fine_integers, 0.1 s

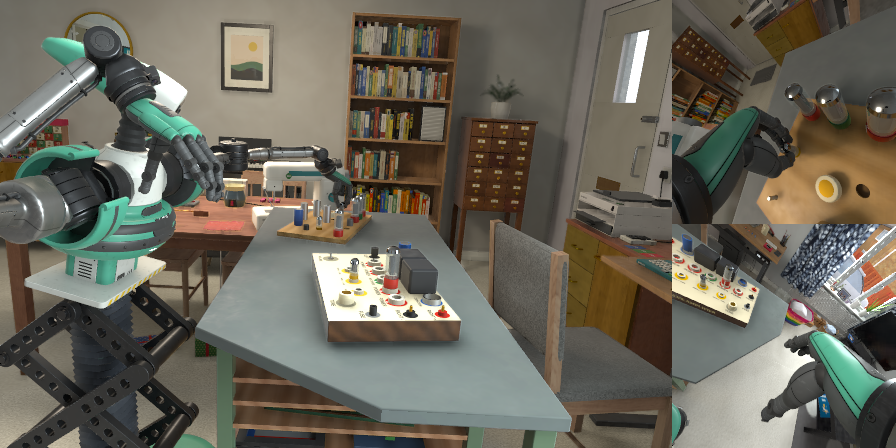R 342 -327 289, 1 0 -100, 100 0 1, 96, tips 15 -12 123, 21 106 124, 4 106 125, -13 107 122, -28 104 102. L 447 797 51, 0 0 -100, -71 -70 0, 13, tips 16 -33 124, 23 -60 125, 6 -60 125, -10 -40 64, -21 -39 58. Base. Camera 684 -1038 433, -13 96 -24, 99 15 5
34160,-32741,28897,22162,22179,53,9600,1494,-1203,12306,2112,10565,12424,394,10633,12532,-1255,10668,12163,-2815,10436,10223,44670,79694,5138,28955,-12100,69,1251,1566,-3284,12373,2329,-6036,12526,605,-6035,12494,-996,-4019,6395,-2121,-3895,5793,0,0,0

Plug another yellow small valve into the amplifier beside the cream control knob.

34159,-32740,28902,22162,22179,48,9600,1492,-1200,12307,2112,10562,12425,393,10631,12533,-1256,10666,12164,-2816,10434,10224,44674,79705,5138,28951,-12097,65,0,1694,-4933,11761,2208,-5219,12234,560,-5240,12148,-996,-4018,6108,-2024,-3994,5505,5,2,-1
